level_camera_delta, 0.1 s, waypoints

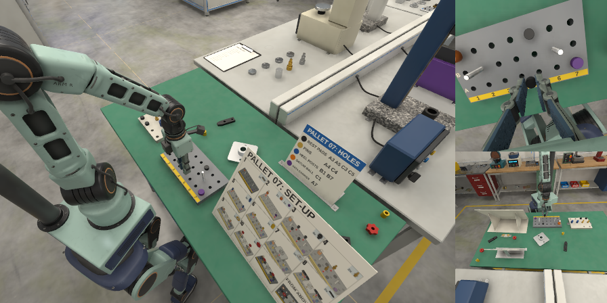R -174 710 515, -1 100 1, 61 1 -79, 19. Base. Camera 1655, -1 77 64, 100 2 0

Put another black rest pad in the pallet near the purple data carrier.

R512515486499500499481
